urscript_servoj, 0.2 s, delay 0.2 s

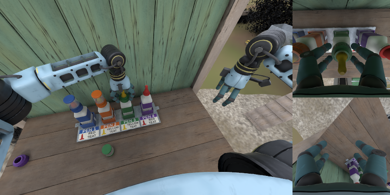R joints -35 79 50 123 -90 107 69, 345 -411 240, 0 1 -100, -73 68 0, 67, tips 19 -42 131, 19 42 131, -19 42 131, -19 -42 131. L joints 90 15 -92 83 -90 88 -24, 487 8 177, 0 -1 -100, -2 -100 1, 45, tips 19 31 131, 19 -31 130, -19 -31 131, -19 31 131. Torso joints 701. Base. Camera 126 -20 614, 60 -14 -79, -24 -97 0
servoj([-0.6088, 1.3730, 0.8711, 2.1481, -1.5691, 1.8641, 1.1976]) # right
rq_move(101) # right
set_thumb([0.019, -0.042, 0.131]) # right
set_index([0.019, 0.042, 0.131]) # right
set_middle([-0.019, 0.042, 0.131]) # right
set_ring([-0.019, -0.042, 0.131]) # right
servoj([1.5737, 0.2671, -1.6059, 1.4457, -1.5630, 1.5294, -0.4167]) # left
rq_move(152) # left
set_thumb([0.019, 0.031, 0.131]) # left
set_index([0.019, -0.031, 0.130]) # left
set_middle([-0.019, -0.031, 0.131]) # left
set_ring([-0.019, 0.031, 0.131]) # left
set_torso([0.701])
set_base([0.000, 0.000, 0.0000])

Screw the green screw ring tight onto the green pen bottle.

rq_move(99) # right
servoj([1.5714, 0.2625, -1.6031, 1.4393, -1.5620, 1.5358, 0.6456]) # left
set_thumb([0.019, 0.030, 0.131]) # left
set_index([0.019, -0.030, 0.131]) # left
